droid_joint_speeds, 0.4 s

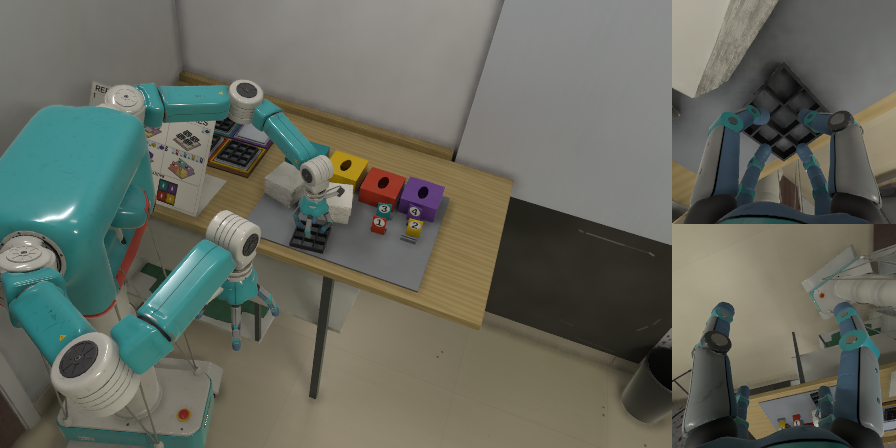R joints 89 69 -60 108 -72 102 143, 417 -260 1136, 0 0 -100, -15 99 0, 126, tips 0 -73 124, 73 0 123, 0 73 123, -72 0 123. L joints 74 47 -81 76 -92 75 33, 538 250 874, 0 0 -100, 98 -19 0, 47, tips 0 30 123, 30 0 123, 0 -30 123, -30 0 123. Torso joints 468. Base. Camera 554 -893 2023, 3 71 -70, 99 5 9

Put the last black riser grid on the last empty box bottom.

[0.00, 0.00, 0.00, 0.00, 0.00, 0.00, 0.00, 0.00, 0.000, 0.000, 0.000, 0.000, 0.000, 0.000, 0.000, 0.000, 0.000, 0.000, 0.000, 0.000, -0.09, -0.08, -0.04, -0.11, -0.06, -0.10, -0.04, 0.63, 0.000, 0.000, 0.000, 0.000, 0.000, 0.000, 0.000, 0.000, 0.000, 0.000, 0.000, 0.000, 0.000, 0.000, 0.000, 0.000]
